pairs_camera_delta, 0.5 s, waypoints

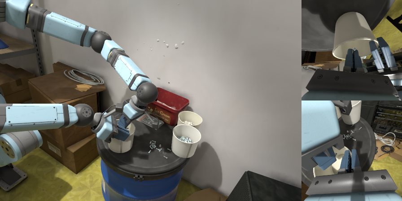R -100 129 715, 74 46 50, 23 52 -82, 5. L -110 92 764, -57 69 45, -44 21 -88, 2. Camera 1081, 10 -85 -51

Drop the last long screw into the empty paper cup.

R: position x=+0 y=+0 z=+0 grip=+1 | L: position x=-4 y=+8 z=+5 rotation rx=-0.6 ry=-3.3 rz=-2.1 grip=+13
